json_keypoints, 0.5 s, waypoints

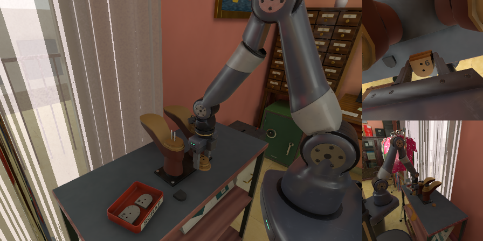R 371 -140 82, 0 0 -100, -55 -83 0, 49. Camera 351 488 570, 14 -88 -45, -98 -17 3
{"arm": {"points": [371.0, -139.1, 201.6, 390.1, -110.9, 81.5, 351.8, -168.6, 81.8]}}

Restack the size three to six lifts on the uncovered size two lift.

{"arm": {"points": [418.6, -139.6, 331.8, 435.1, -115.7, 211.6, 401.9, -164.9, 212.0]}}
